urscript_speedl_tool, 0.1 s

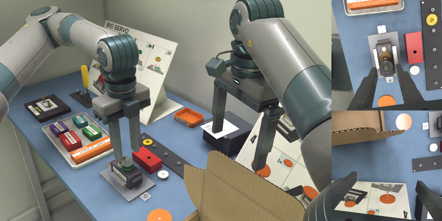R 150 383 493, 0 100 0, -45 0 90, 128. L -99 474 581, 0 100 0, 74 0 67, 40. Base. Camera 583, 0 52 85, 100 0 0

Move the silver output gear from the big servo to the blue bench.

speedl(in_tool([0.000, 0.000, 0.000, 0.00, 0.00, 0.00]), a=5) # right
rq_move(0) # right
speedl(in_tool([0.005, -0.004, 0.049, 0.00, 0.00, 0.00]), a=5) # left
rq_move(175) # left
set_base([0.000, 0.000, 0.00])
